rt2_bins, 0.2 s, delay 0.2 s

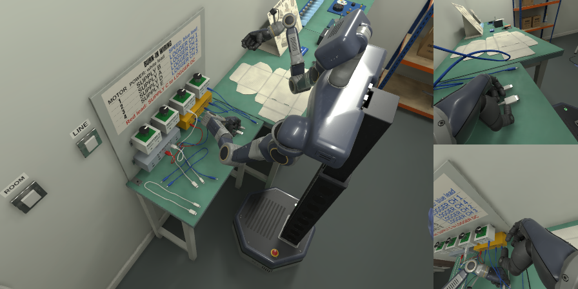R 488 -323 372, 11 87 -48, 93 -26 -26, 6, tips 17 32 106, 18 63 108, 6 43 74, -10 40 66, -21 39 60. L 395 -121 0, -47 -8 -88, -5 100 -7, 11, tips 17 -28 106, 18 -64 107, 6 -44 74, -10 -40 66, -22 -39 59. Base. Camera 26 787 1216, 28 -52 -81, -86 -51 2

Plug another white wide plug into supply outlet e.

0 128 128 128 128 128 128 237 128 128 128 128 128 128 128 128 128 128 128 128 128 128 128 128 127 128 128 128 128 243 128 125 128 129 131 127 128 128 128 128 128 128 128 128 128 128 128 128
